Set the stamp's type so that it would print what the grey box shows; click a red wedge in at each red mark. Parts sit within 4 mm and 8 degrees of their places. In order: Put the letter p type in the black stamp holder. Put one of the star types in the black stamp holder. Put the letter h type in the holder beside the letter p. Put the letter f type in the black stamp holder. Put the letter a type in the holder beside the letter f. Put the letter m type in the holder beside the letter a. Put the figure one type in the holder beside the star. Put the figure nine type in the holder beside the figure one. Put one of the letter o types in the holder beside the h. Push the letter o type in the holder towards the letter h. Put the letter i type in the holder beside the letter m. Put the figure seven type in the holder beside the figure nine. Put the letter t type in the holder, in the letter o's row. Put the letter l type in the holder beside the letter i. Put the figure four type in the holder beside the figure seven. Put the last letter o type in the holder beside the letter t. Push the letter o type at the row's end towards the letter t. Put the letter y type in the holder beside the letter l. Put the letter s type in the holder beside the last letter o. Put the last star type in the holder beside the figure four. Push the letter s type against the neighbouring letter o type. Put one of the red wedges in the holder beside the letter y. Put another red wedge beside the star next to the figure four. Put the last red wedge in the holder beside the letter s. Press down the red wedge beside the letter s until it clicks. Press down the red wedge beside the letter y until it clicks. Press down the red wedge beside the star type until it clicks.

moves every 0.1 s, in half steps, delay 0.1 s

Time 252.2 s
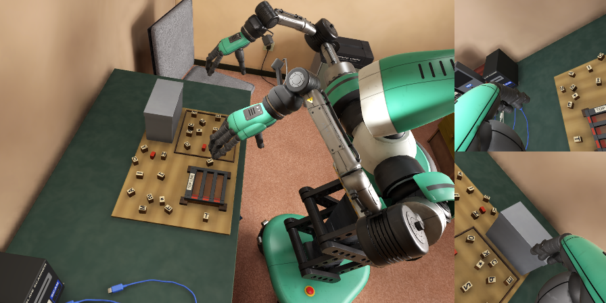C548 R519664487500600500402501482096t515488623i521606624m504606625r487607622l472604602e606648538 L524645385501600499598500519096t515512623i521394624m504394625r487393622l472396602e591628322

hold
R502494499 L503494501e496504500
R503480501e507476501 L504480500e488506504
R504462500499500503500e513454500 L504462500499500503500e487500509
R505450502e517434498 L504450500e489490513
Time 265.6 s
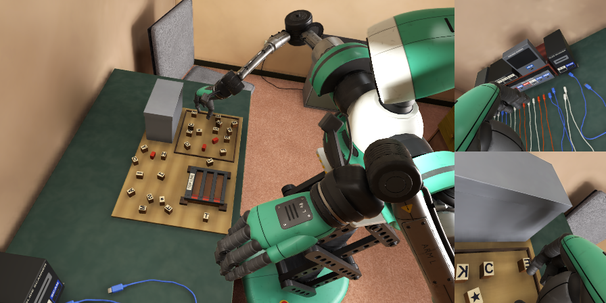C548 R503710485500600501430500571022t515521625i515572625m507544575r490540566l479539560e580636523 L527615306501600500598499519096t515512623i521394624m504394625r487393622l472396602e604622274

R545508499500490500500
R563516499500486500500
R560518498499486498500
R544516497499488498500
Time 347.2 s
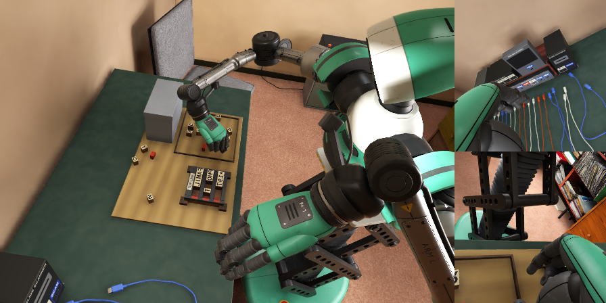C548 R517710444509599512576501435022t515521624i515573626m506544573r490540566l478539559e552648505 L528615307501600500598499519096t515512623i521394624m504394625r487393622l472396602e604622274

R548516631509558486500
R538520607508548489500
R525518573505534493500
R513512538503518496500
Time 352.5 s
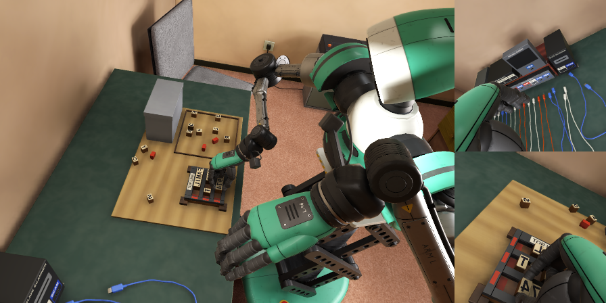C548 R520715404497597475401500512008t516530624i516561625m507545563r490543556l478541551e555666499 L528615306501600500598499519096t515512623i521394624m504394625r487393622l472396602e604622274

hold
hold
hold
R500500500t501506498i500494498
R500502500t500501500i500499500
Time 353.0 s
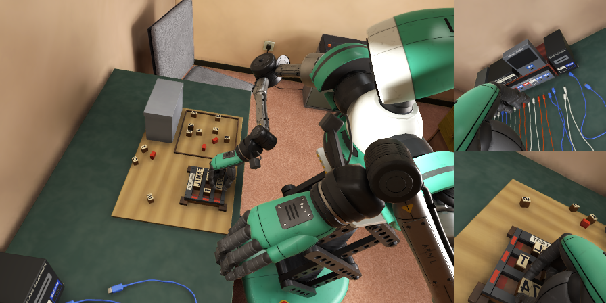C548 R520715404497597475401500512008t516530624i516561625m507545563r490543556l478541551e555666499 L528615306501600500598499519096t515512623i521394624m504394625r487393622l472396602e604622274

Rt500499500i500501500
R501498502t500498500i500502500
R502496504t500498500i500502500
R504494507t500497500i500502500
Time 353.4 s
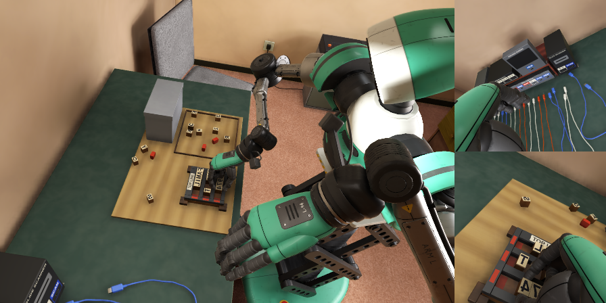C548 R520715405497597475401500512011t515528624i516563625m507545563r490543556l478541551e555666499 L528615306501600500598499519096t515512623i521394624m504394625r487393622l472396602e604622274

R504488507t500493500i500509500m500500502r500498502l500499502
R500482504t500494500m500499507r500499504l501498505
R485478506502506499500m500499508r500497505l500499504
R465478511503512501500m500498508r500499506
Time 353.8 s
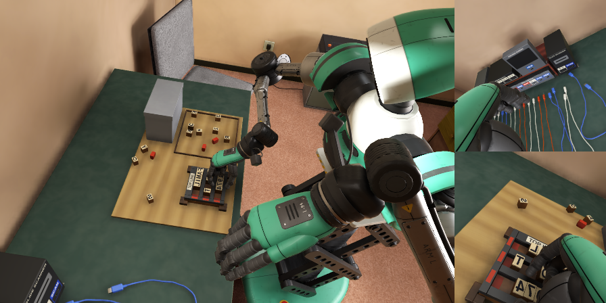C548 R520713406497597475401500512020t515522624i516570625m507545565r490541558l478540553e556665500 L528615306501600500598499519096t515512623i521394624m504394625r487393622l472396602e604622274

R432480522506524499500m500499505l500500502e477488482
R404482532510534497500m500500503r500500504e467488472
R384486538512542496500e464494460
R377496541513546495500m500500501r500500502l500500502e462500452
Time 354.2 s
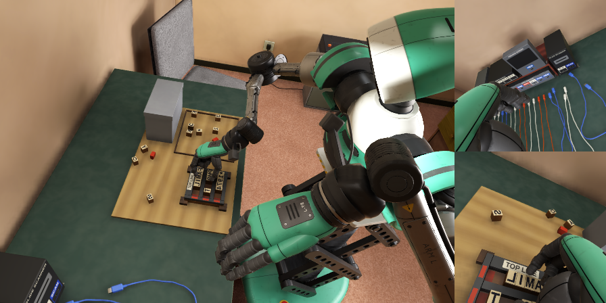C548 R504709411494598481405500531022t515521624i516572625m507543573r490540564l478540557e552663497 L528615306501600500598499519096t515512623i521394624m504394625r487393622l472396602e604622274

R373498542513546495500e459498443
R373498542512546494500e457494435
R371498542512546494500l501500501e457490426
R373504542511546494500e457486417
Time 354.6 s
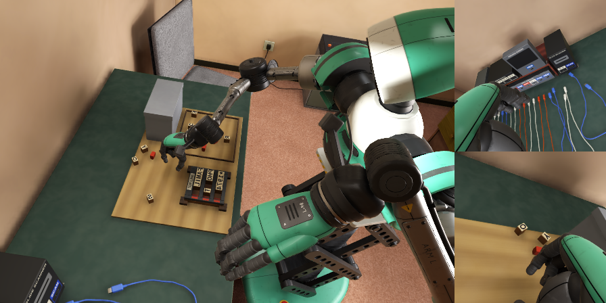C548 R478708420495600492420501561022t515521624i516572625m507543574r490540566l478540558e543662486 L528615306501600500598499519096t515512623i521394624m504394625r487393622l472396602e604622274

R383516539510542493500
R393524533508538494500l500499501
R417526527507528496500
R444522518505520497500
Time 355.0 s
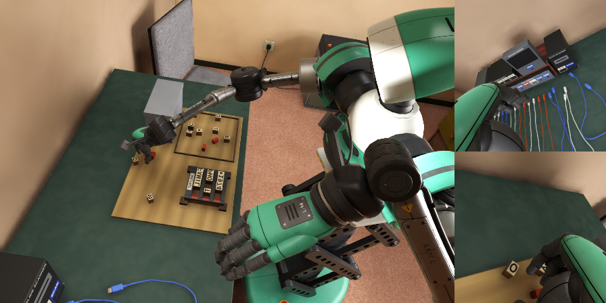C548 R454712428500600499442500581022t515521624i516572625m507543574r490540566l479539559e535659467 L527615306501600500598499519096t515512623i521394624m504394625r487393622l472396602e605622274

R470514511503512501500
hold
hold
hold
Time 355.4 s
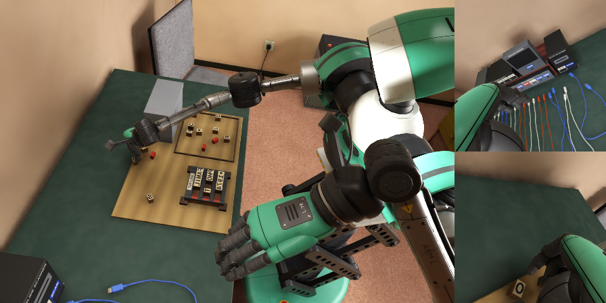C548 R449714430500600501448500585022t515521624i516572625m507543574r490540566l478539560e533657456 L527615306501600500598499519096t515512623i521394624m504394625r487393622l472396602e605622274

R498512501t500501500i500499500
R500520500t500505500i500495500
R500522500
R500518500i499495500
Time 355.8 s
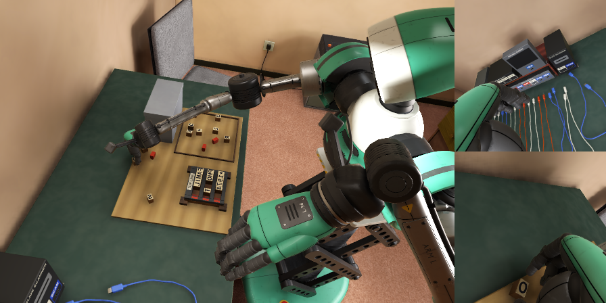C548 R449717430500600501447499585018t515523624i516570626m507543574r490540566l478539560e533658456 L528615306501600500598499519096t515512623i521394624m504394625r487393622l472396602e605622274

R500512500t500504500i500495500
Ri500495500
Rt499504500i500494500
R502496499t499504500i500494500
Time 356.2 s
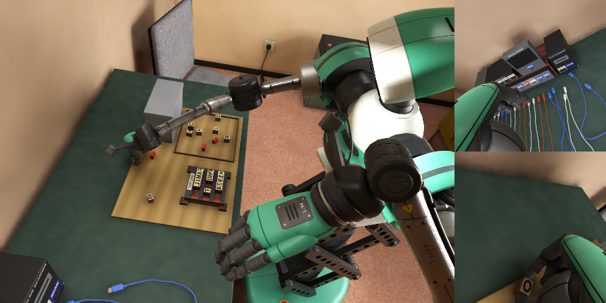C548 R449719430500600501447499585011t515528624i516564626m507543574r490540566l478539560e534659455 L528615306501600500598499519096t515512623i521394624m504394625r487393622l472396602e605622274

R514486493500494500500t500504500i501494500
R532474483500486500500t501502500i501496499
R560456469500474500500t501507498i501493497m500500498r500500498l501501498
R585442456500464500500t501511497i501489496m500500497r500500497e511500578
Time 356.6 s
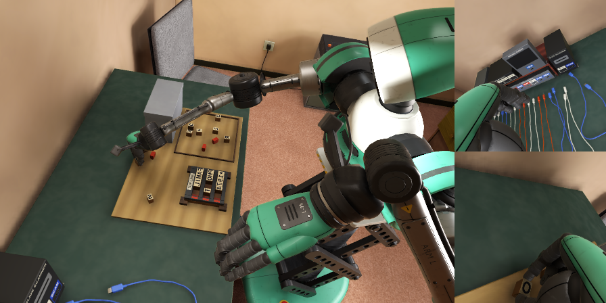C548 R452716428499600501443499582008t515528625i516561626m507543574r490540566l478539560e534660459 L527615306501600500598499519096t515512623i521394624m504394625r487393622l472396602e605622274

R605442443499456498500t501512496l501501497
R618452436501452497500t501513497i502489497m500500497r500500497
R623470433501448497500t501512497m500500497r500500497l501500498
R623488433501448497500i502488496m500500497l500500498
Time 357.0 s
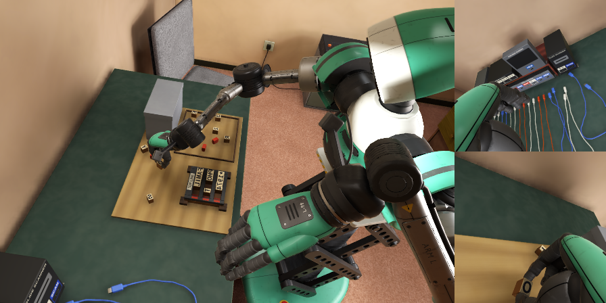C548 R475705416499600501419498559007t515530624i516561626m507543570r490540563l479540556e537660474 L528615306501600500598499519096t515512623i521394624m504394625r487393622l472396602e604622274

R622498432499448498500m500500497r500500497l500500498e512508523
R622500432499448498500e508506511
R607502442501454497500m500500497r500501497l500501498e506508503
R588506452501462497500e505510497
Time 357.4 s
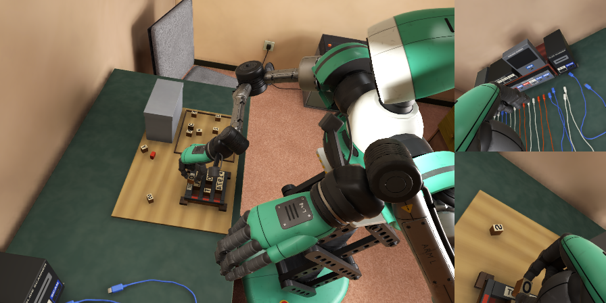C548 R500704402499600501403499526007t515530624i516560626m507544567r490540560l479540554e540662479 L528615306501600500598499519096t515512623i521394624m504394625r487393622l472396602e604622274

R556520469499476498500m500500497r500501498l500501498e504512495
R527532483499488498500e506514499
R508534494m500501498r500501498l500501498e506512499
R502526499e504508500
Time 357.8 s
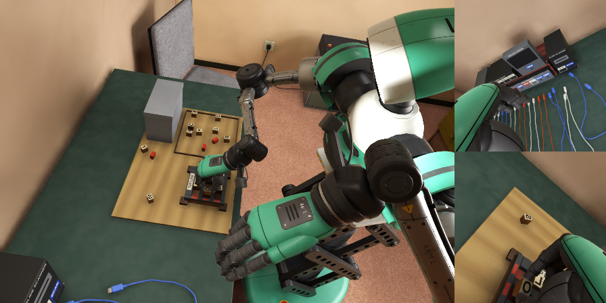C548 R510708397500600501401499512007t515530624i516560626m507544564r490541558l478541552e541665479 L528615306501600500598499519096t515512623i521394624m504394625r487393622l472396602e604622274

R500516500
R500506500r499502499
hold
hold
hold
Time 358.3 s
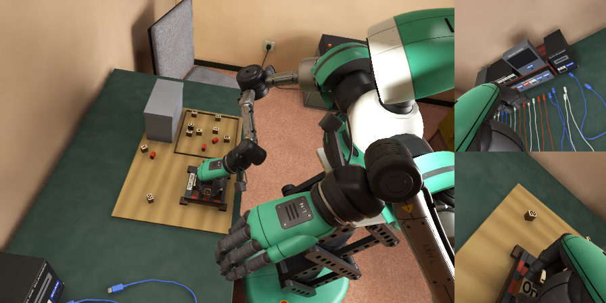C548 R510712396500600501401500511008t515530624i516560626m507545563r490543556l478542551e542666479 L528615306501600500598499519096t515512623i521394624m504394625r487393622l472396602e604622274

R500500504
R500502509
R499504512
R497506508
R499508503
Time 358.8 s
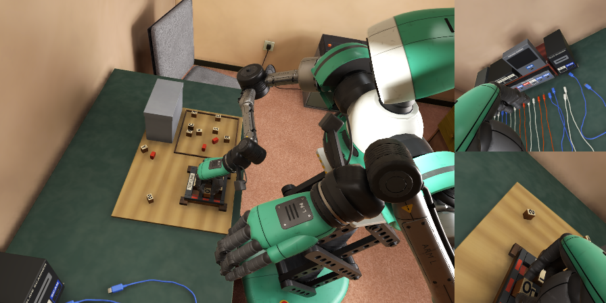C548 R510712398500600501401500511008t515530624i516560626m507545563r489543556l478542551e543666480 L528615306501600500598499519096t515512623i521394624m504394625r487393622l472396602e604622274

R500510500
R500510500
R501510502
hold
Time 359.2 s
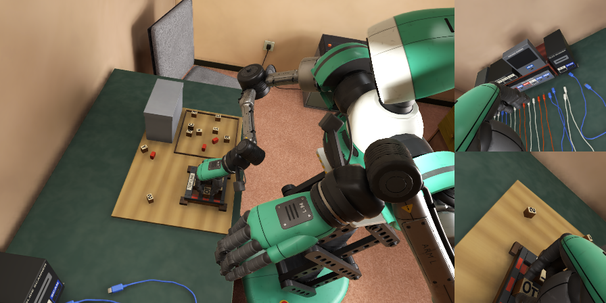C548 R510714398500600501401500511008t515530624i516560626m507545563r489543556l478542551e543666480 L528615306501600500598499519096t515512623i521394624m504394625r487393622l472396602e604622274

R500504500
hold
hold
hold
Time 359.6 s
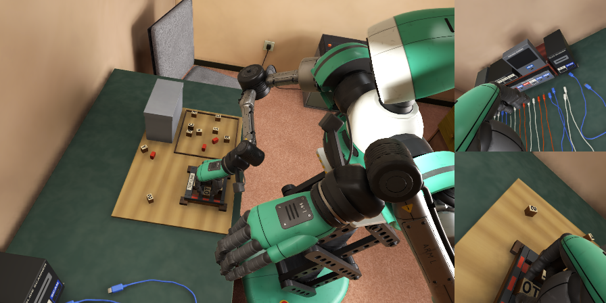C548 R510715398500600501401500511008t515530624i516560626m507545563r489543556l478542551e543667481 L528615306501600500598499519096t515512623i521394624m504394625r487393622l472396602e604622274

Rt501506498i501494498
Rt500501500i500499500
Rt500499500i500501500
Rt500499500i500502500
R500494500t500498500i500502500
R500488500t500497500i500502500
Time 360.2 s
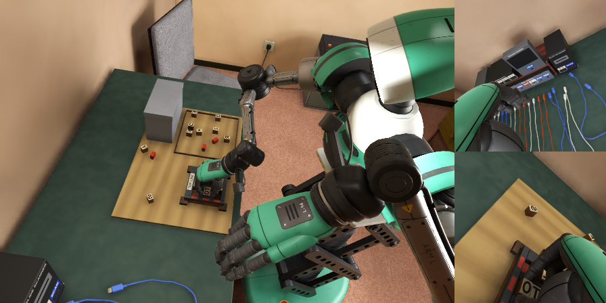C548 R510715398500600501401500511011t515528624i516563626m507545563r489543556l478542551e543667480 L528615306501600500598499519096t515512623i521394624m504394625r487393622l472396602e604622274

R496484497t500496500i499503500
R493482495t500498500i499504500m500500502r500498504l500499503
R485482488t500501500m499499507
R479484482t500501500i500502500r500498507l501498506
